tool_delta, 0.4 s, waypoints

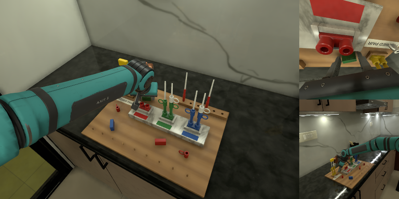R -48 555 544, 5 91 42, -99 0 11, 51. Camera 587, -4 72 69, 100 6 0

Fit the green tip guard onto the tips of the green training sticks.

R500500501500500500479
